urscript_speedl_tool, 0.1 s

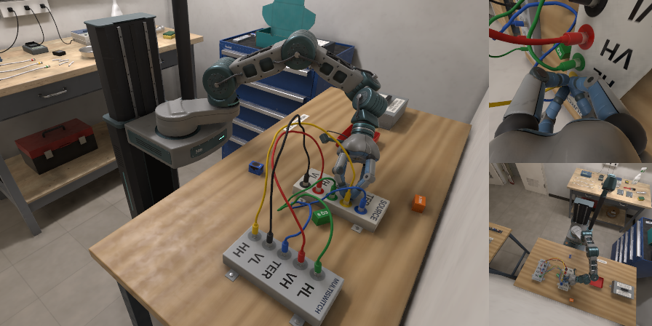R 285 528 611, -28 65 -71, 83 53 16, 6, tips 0 -15 154, 6 0 156, 0 9 157, -15 0 154. Base. Camera 583, 1 58 81, 100 -2 0

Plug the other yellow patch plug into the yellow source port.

speedl(in_tool([-0.020, -0.020, -0.026, -0.08, 0.09, -0.01]), a=5)
rq_move(255)
set_thumb([0.000, -0.049, 0.049])
set_index([0.066, 0.000, 0.108])
set_middle([0.000, 0.059, 0.100])
set_ring([-0.050, 0.000, 0.090])
set_base([0.000, 0.000, 0.00])
